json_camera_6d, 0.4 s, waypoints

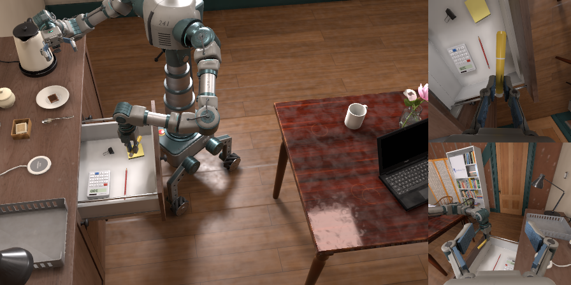R -581 -337 1814, 50 72 -48, -87 40 -29, 96. L -337 26 1970, 3 63 78, 98 15 -16, 15. Base. Camera 1834, 1 -62 -78
{"right": {"position": [-0.581, -0.337, 1.814], "rotation": [0.016, -0.566, -0.824, -0.867, 0.402, -0.293], "gripper": 0.096}, "left": {"position": [-0.337, 0.026, 1.970], "rotation": [0.216, -0.762, 0.611, 0.976, 0.147, -0.161], "gripper": 0.015}, "base": [0.000, 0.000, 0.000]}

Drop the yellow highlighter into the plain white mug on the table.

{"right": {"position": [-0.580, -0.336, 1.814], "rotation": [0.016, -0.566, -0.824, -0.868, 0.401, -0.293], "gripper": 0.096}, "left": {"position": [-0.328, -0.010, 1.958], "rotation": [0.173, -0.534, 0.828, 0.946, 0.324, 0.011], "gripper": 0.000}, "base": [-0.001, 0.000, 0.001]}
